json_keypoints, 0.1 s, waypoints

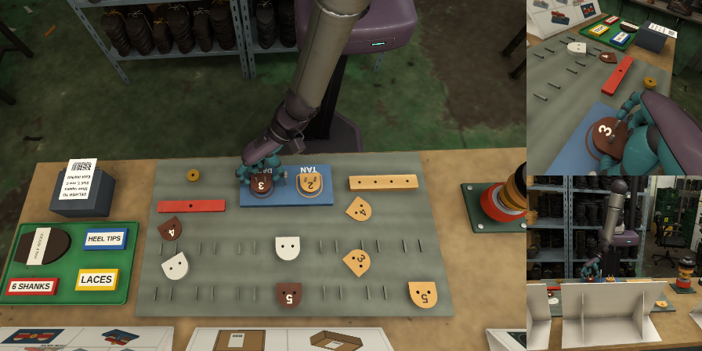R 446 -207 901, 40 5 -91, 10 -100 -1, 37, tips 15 11 113, 15 83 115, 6 45 63, -10 43 56, -22 41 51. Base. Camera 743 -155 1634, -39 -6 -92, 0 100 -7
{"arm": {"points": [398.1, -212.9, 1010.8, 443.3, -178.5, 901.3, 449.0, -235.7, 900.8], "thumb": [15.3, 11.3, 112.6], "index": [14.9, 82.8, 114.9], "middle": [6.3, 44.8, 62.9], "ring": [-10.3, 43.0, 56.0], "little": [-22.2, 41.4, 51.1]}, "base": [0.0, 0.0, 0.000]}

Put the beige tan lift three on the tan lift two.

{"arm": {"points": [397.8, -212.7, 1010.7, 443.3, -178.1, 901.3, 449.3, -236.1, 900.9], "thumb": [15.9, 9.9, 114.1], "index": [15.1, 83.5, 114.9], "middle": [6.3, 42.8, 69.9], "ring": [-10.3, 42.0, 61.0], "little": [-22.2, 40.4, 54.1]}, "base": [-0.1, -0.2, 0.000]}
